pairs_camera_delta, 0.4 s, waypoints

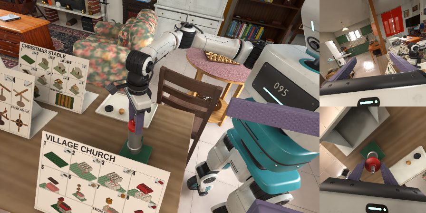R -93 68 645, -14 73 67, -42 -65 63, 59. L 82 35 156, -96 -22 17, 26 -47 85, 128. Base. Camera 727, 13 -73 -67

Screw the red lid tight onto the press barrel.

R: position x=+3 y=-1 z=+2 rotation rx=-6.8 ry=+37.2 rz=+33.4 grip=-6 | L: position x=+1 y=+0 z=+0 | base forward=+0 left=+0 turn_left=+0.0
